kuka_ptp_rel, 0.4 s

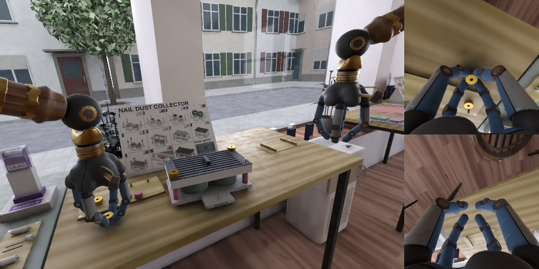R joints 102 94 -128 138 62 -62 22, 314 -477 147, 0 0 -100, 94 33 0, 30, tips 0 -25 178, 25 0 179, 0 25 178, -25 0 179. L joints 56 75 -125 114 59 -67 41, 512 241 26, 0 0 -100, -88 47 0, 23, tips 0 19 178, 20 0 178, 1 -23 178, -22 0 179. Torso joints 477. Base. Camera 8 219 378, 83 -47 -31, -51 -86 -6

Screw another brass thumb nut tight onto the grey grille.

R: GRIP(30.7)
L: PTP_REL {A1 -1.13, A2 -0.83, A3 6.32, A4 2.78, A5 2.19, A6 -6.97, A7 16.10}
L: GRIP(8.2)
